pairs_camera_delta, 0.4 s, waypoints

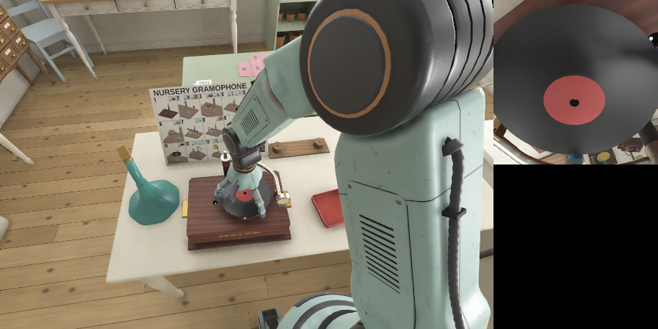R -6 88 703, 0 59 81, -59 -65 48, 142, tips 0 -84 144, 73 41 145, -71 40 146. Base. Head -8 54. Camera 759, 0 -59 -81

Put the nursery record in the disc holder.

position x=+22 y=-68 z=-56 rotation rx=+0.1 ry=+2.1 rz=+2.5 grip=-7 thumb thumb_x=+0 thumb_y=+14 thumb_z=+4 index index_x=-19 index_y=-13 index_z=+6 middle middle_x=+19 middle_y=-11 middle_z=+5 | head pan=-0.2 tilt=+0.0
